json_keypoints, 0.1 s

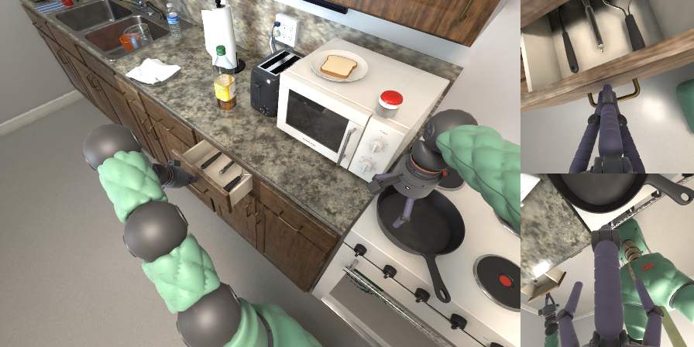R 494 36 1146, 0 0 -100, 0 -100 0, 102. L 317 677 836, 64 0 -77, 9 -99 7, 2. Camera 28 54 1709, 45 41 -80, 67 -74 0
{"right": {"points": [493.8, 36.0, 1266.1, 493.7, 96.7, 1145.9, 493.6, -25.2, 1146.2]}, "left": {"points": [241.1, 677.5, 928.4, 318.3, 666.4, 836.6, 316.4, 688.2, 835.0]}}

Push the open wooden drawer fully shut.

{"right": {"points": [494.1, 36.0, 1265.7, 494.0, 96.9, 1145.7, 493.9, -25.1, 1145.8]}, "left": {"points": [311.2, 676.8, 928.9, 388.9, 666.7, 837.4, 387.2, 686.6, 836.0]}}
